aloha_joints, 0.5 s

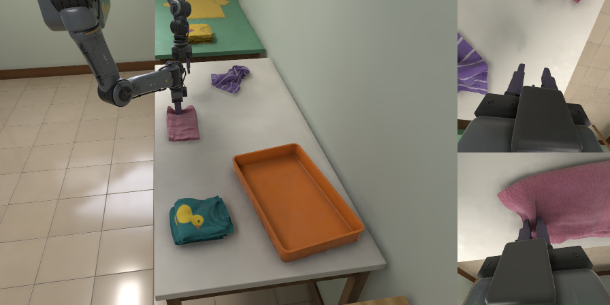R joints 6 -1 -47 79 -32 -83 79, 307 62 19, 1 1 -100, 0 -100 -1, 14. L joints 78 57 -122 111 -42 -12 46, 350 261 116, 0 -21 -98, -100 0 0, 37. Torso joints 568. Base. Camera 310 -1389 933, 12 77 -63, 99 -16 0
[1.356, 0.998, -2.134, 1.931, -0.732, -0.210, 0.799, 0.40, 0.107, -0.016, -0.822, 1.386, -0.559, -1.441, 1.372, 0.15, 0.568, 0.000, 0.000, 0.000]

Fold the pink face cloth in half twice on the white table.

[1.355, 0.997, -2.133, 1.932, -0.732, -0.211, 0.800, 0.40, 0.101, -0.005, -0.816, 1.392, -0.562, -1.442, 1.369, 0.14, 0.567, 0.000, 0.000, 0.000]
